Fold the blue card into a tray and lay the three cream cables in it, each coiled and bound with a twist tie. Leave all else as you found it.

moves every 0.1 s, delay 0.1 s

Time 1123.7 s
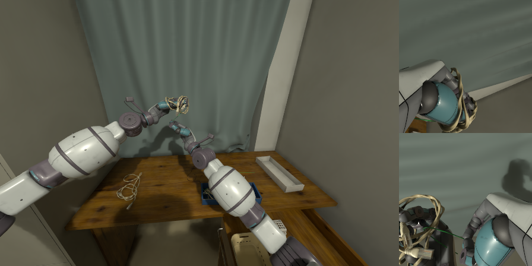C522 R463552411418443506494519598000t523551633i528565635m509555579e572630303 L481528411597476500500500400000t522451655i530432656m507444652e364580299 E500523

R518507500500499472500e562451515 L499501500
R520505500500499472500e558445515
R521500500500499472500 L499497500501500499500
R521500499500500472500 L500500499500500498500
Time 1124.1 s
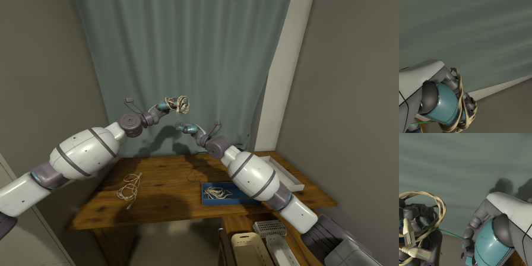C522 R469556411404473506501520598000t523551633i528565635m509555579e596612309 L481528411597475500500500400000t522451655i530432656m507444652e365582298 E500523

R521498499500500471500
R520496500500499471500 L499499500500500498500
R520494500500499472500e522442509 L499500501500500498500
R518496500500499475500e515451508 L499501501500500498500
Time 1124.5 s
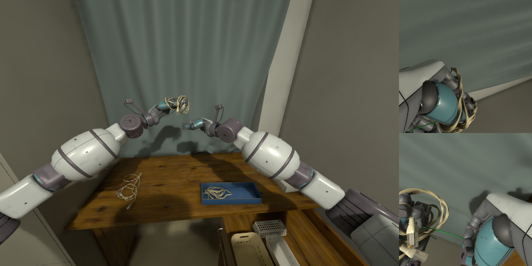C522 R479557411402517506509519598000t523551633i528565635m509555579e611590313 L481528411596472500500500400000t522451655i530432656m507444652e366584299 E500523

R511496500500499484500
hold
R500500500500500498500
hold
